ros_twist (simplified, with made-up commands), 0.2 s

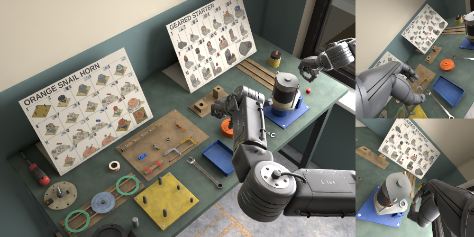R 531 -183 192, 1 -2 -100, 96 -28 1, 1, tips 15 29 90, 16 47 91, 6 38 53, -9 36 47, -18 35 43. L 532 238 272, 0 0 -100, -97 26 0, 37, tips 13 -14 105, 20 -64 105, 6 -64 106, -8 -34 55, -18 -32 50. Base. Camera 23 863 1164, 51 -43 -74, -66 -76 -1

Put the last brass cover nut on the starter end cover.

right_twist: {linear: {x: -0.004, y: 0.109, z: 0.005}, angular: {x: -0.02, y: 0.01, z: 0.03}}
right_gripper: {position: 0.000}
right_thumb: {thumb_x: 0.000, thumb_y: 0.000, thumb_z: 0.000}
right_index: {index_x: 0.000, index_y: 0.000, index_z: 0.000}
right_middle: {middle_x: 0.000, middle_y: 0.000, middle_z: 0.000}
right_ring: {ring_x: 0.000, ring_y: 0.000, ring_z: 0.000}
right_little: {little_x: 0.000, little_y: 0.000, little_z: 0.000}
left_twist: {linear: {x: 0.000, y: 0.003, z: -0.001}, angular: {x: 0.00, y: 0.00, z: 0.00}}
left_gripper: {position: 0.037}
left_thumb: {thumb_x: 0.000, thumb_y: 0.000, thumb_z: 0.000}
left_index: {index_x: 0.000, index_y: 0.000, index_z: 0.000}
left_middle: {middle_x: 0.000, middle_y: 0.000, middle_z: 0.000}
left_ring: {ring_x: 0.000, ring_y: 0.000, ring_z: 0.000}
left_little: {little_x: 0.000, little_y: 0.000, little_z: 0.000}
cmd_vel: {linear: {x: 0.000, y: 0.000}, angular: {z: 0.00}}
